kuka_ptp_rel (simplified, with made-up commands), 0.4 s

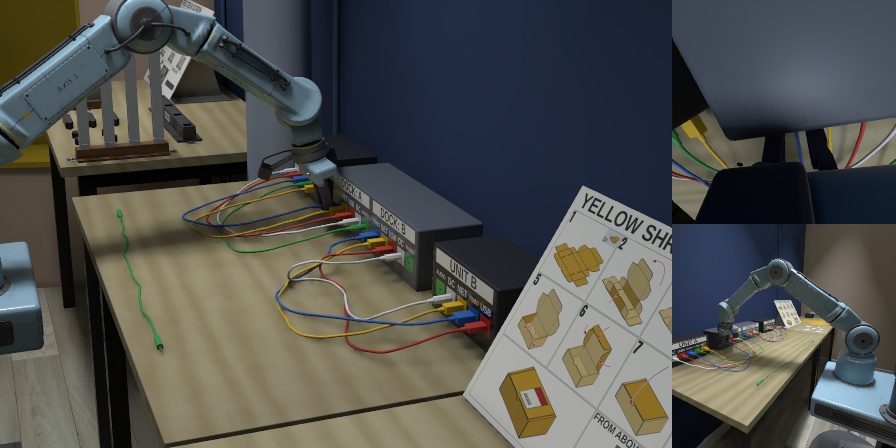R joints -11 49 -6 77 -9 46 -7, 719 79 49, 25 -1 -97, 0 -100 1, 19. Torso joints 407. Base. Camera 125 -1620 608, 32 89 -32, 94 -34 0

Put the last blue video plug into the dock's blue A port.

PTP_REL {A1 0.26, A2 0.97, A3 0.10, A4 -2.20, A5 -0.33, A6 1.52, A7 -0.66}
GRIP(0.0)
